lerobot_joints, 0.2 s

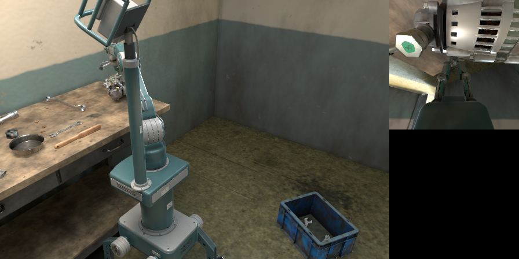R joints 29 42 56 -11 84 99, 551 -332 1036, -13 -15 -98, 80 -59 -2, 14. Base. Camera -893 938 1748, 50 -71 -49, -81 -58 1
{"j1.pos": 28.5, "j2.pos": 42.4, "j3.pos": 56.3, "j4.pos": -10.9, "j5.pos": 83.8, "j6.pos": 99.2, "grip.pos": 20, "forward.pos": 0.0, "left.pos": 0.0, "turn_left.pos": 0.0}

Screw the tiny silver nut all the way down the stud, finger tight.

{"j1.pos": 28.7, "j2.pos": 42.7, "j3.pos": 55.9, "j4.pos": -10.7, "j5.pos": 83.6, "j6.pos": 69.6, "grip.pos": 20, "forward.pos": 0.0, "left.pos": -0.2, "turn_left.pos": 0.0}
